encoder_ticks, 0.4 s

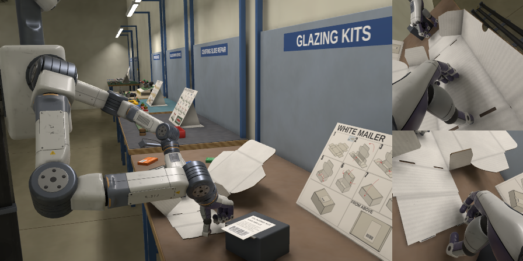R joints -19 44 20 96 78 -60 -51, 411 -455 12, 7 4 -100, 84 54 8, 27, tips 16 18 107, 16 76 108, 6 43 74, -10 40 66, -21 39 60. L joints 66 11 -99 78 95 -42 -45, 452 -117 16, 1 -2 -100, 20 98 -1, 82, tips 16 3 124, 21 -93 125, 4 -94 125, -12 -96 122, -27 -93 108. Torso joints 806. Base. Camera -102 -1285 480, 48 86 -18, 87 -49 -3
1830,2547,2272,3141,2935,1365,1463,27,16,18,107,16,76,108,6,43,74,-10,40,66,-21,39,60,2802,2168,924,2930,3133,1570,1541,82,16,3,124,21,-93,125,4,-94,125,-12,-96,122,-27,-93,108,806,0,0,2048

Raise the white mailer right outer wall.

1854,2537,2244,3112,2929,1376,1442,27,16,18,106,17,76,108,6,43,74,-10,40,65,-21,39,60,2778,2156,923,2888,3146,1565,1498,79,12,-3,125,21,-94,125,3,-100,127,-12,-96,122,-28,-96,106,805,0,0,2048
